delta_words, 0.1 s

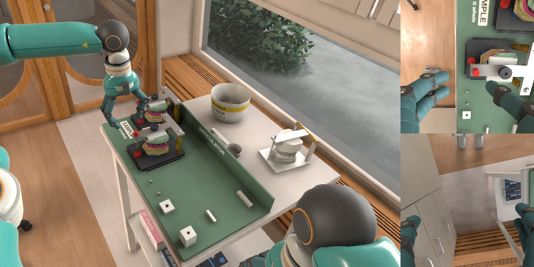R 146 472 161, 0 100 0, -41 0 91, 126, tips 0 -75 146, 12 74 147, -12 74 147. L -166 511 649, 4 100 2, 85 -5 52, 49, tips 0 34 146, 12 -32 147, -12 -32 147. Camera 1553, 5 65 76, 100 -7 0

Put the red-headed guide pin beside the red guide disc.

R right 0 L left 20 up 25 near 12 tipaway 0 open 6t500502500i500497500m500498500
